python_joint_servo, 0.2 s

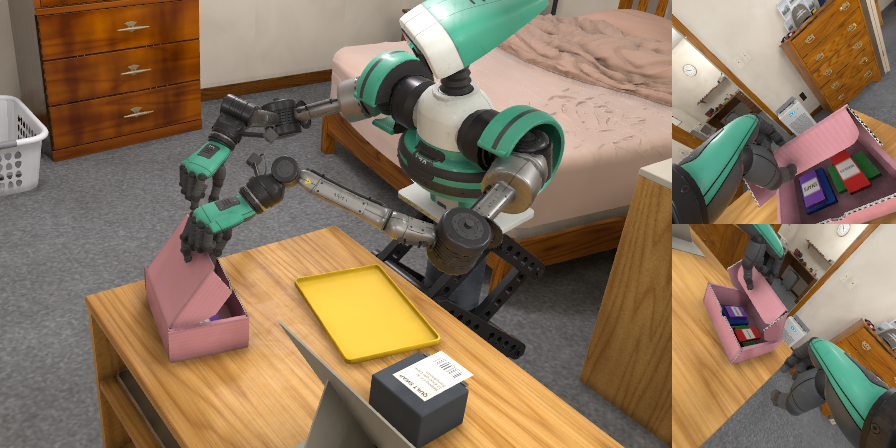R joints 62 46 -40 108 52 -71 21, 596 -154 951, 16 7 -98, 90 39 18, 17, tips 15 24 124, 15 70 126, 7 43 74, -10 41 65, -22 39 59. L joints 84 25 -63 82 36 -65 43, 703 48 975, 29 -6 -96, -94 17 -29, 14, tips 15 -27 124, 15 -68 125, 7 -44 64, -10 -42 58, -22 -41 53. Torso joints 197. Base. Camera 1216 1120 1717, -53 -69 -49, -82 57 7
right.servo_j([1.082, 0.801, -0.699, 1.883, 0.912, -1.242, 0.370])
right.gripper.move(0.017)
right.move_thumb(0.015, 0.024, 0.124)
right.move_index(0.015, 0.070, 0.126)
right.move_middle(0.007, 0.043, 0.074)
right.move_ring(-0.010, 0.041, 0.065)
right.move_little(-0.022, 0.039, 0.059)
left.servo_j([1.465, 0.434, -1.096, 1.432, 0.637, -1.139, 0.751])
left.gripper.move(0.014)
left.move_thumb(0.015, -0.027, 0.124)
left.move_index(0.015, -0.068, 0.125)
left.move_middle(0.007, -0.044, 0.064)
left.move_ring(-0.010, -0.042, 0.058)
left.move_little(-0.022, -0.041, 0.053)
torso.move(0.197)
base.move(0.000, 0.000, 0.000)

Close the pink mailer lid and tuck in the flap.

right.servo_j([1.083, 0.799, -0.700, 1.880, 0.911, -1.243, 0.369])
right.move_thumb(0.015, 0.025, 0.124)
right.move_index(0.015, 0.069, 0.126)
right.move_ring(-0.010, 0.041, 0.066)
right.move_little(-0.021, 0.039, 0.059)
left.servo_j([1.356, 0.525, -1.112, 1.607, 0.439, -1.055, 0.893])
left.gripper.move(0.015)
left.move_thumb(0.015, -0.026, 0.124)
left.move_index(0.015, -0.069, 0.125)
left.move_middle(0.007, -0.044, 0.065)
